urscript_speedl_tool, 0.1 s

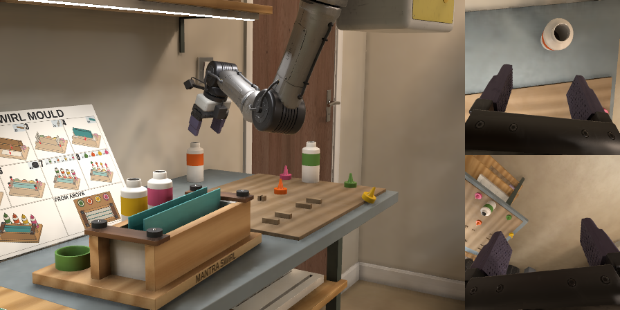R 505 -148 2070, 0 100 0, 92 0 39, 94. L -79 216 1795, -29 90 31, 74 0 67, 74. Base. Camera 388, 0 16 99, 100 0 0

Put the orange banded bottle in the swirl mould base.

speedl(in_tool([0.000, 0.000, 0.000, 0.00, 0.00, 0.00]), a=5) # right
rq_move(0) # right
speedl(in_tool([-0.032, 0.040, 0.107, 0.00, 0.00, 0.00]), a=5) # left
rq_move(53) # left
set_base([0.000, 0.000, 0.00])
